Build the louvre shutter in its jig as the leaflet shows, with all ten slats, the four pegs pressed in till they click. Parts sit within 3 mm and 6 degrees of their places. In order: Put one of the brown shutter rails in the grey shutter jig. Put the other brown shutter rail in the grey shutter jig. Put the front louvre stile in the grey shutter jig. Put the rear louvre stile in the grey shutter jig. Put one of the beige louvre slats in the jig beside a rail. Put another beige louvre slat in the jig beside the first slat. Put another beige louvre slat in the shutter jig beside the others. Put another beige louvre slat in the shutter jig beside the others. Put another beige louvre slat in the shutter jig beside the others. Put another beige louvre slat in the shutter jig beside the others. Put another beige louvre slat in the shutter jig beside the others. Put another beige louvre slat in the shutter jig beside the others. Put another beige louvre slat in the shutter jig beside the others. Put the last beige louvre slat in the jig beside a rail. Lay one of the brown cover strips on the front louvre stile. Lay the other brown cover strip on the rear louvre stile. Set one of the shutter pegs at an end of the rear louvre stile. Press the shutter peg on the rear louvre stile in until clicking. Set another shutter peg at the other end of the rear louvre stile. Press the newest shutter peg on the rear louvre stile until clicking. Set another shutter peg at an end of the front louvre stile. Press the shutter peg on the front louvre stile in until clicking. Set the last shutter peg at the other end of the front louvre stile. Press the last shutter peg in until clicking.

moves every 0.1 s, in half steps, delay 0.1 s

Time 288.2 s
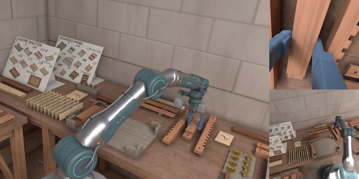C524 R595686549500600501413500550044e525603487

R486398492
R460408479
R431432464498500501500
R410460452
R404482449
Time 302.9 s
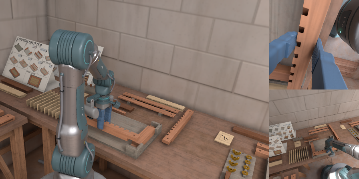C524 R476674504500600500450500414035e460557427

hold
R502498499
hold
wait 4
R500508496501500502500
R499518494500498504500
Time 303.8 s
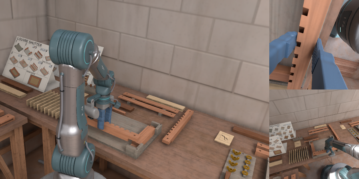C524 R476675504499600501450500414035e460557428

R500522496
R500516500
R499508503
R501502506503500501500
R501502506504500502500
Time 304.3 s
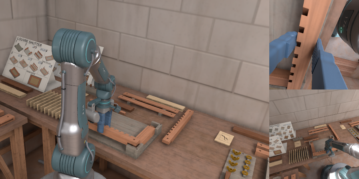C524 R476679505498600501451499413035e461557432

R500504500502500503500
R497504495
R496502489
R497502490503500501500
R501504495
